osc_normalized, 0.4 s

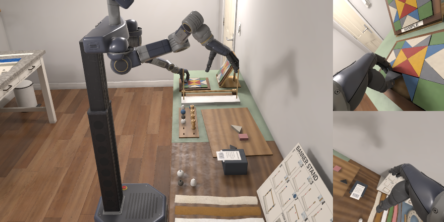R 545 -402 538, 3 0 -100, 100 -9 3, 96, tips 15 -12 123, 21 106 124, 4 106 125, -13 107 122, -28 104 102. L 412 733 38, 19 20 -96, -67 -69 -27, 24, tips 14 -27 124, 24 -66 125, 6 -66 125, -10 -43 56, -22 -42 51. Base. Camera 369 -1697 1009, -5 89 -46, 100 3 -4

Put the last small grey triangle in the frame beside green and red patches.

[0.000, 0.000, 0.000, 0.000, 0.000, 0.000, -1.00, 0.000, 0.000, 0.000, 0.000, 0.000, 0.000, 0.000, 0.000, 0.000, 0.000, 0.000, 0.000, 0.000, 0.000, 0.000, 0.000, 0.000, 0.000, 0.000, 0.000, 0.000, 0.37, -0.001, 0.033, 0.004, 0.003, -0.024, 0.003, 0.001, -0.024, 0.004, 0.000, 0.000, 0.000, 0.000, 0.000, 0.000, 0.000, 0.000, 0.000]
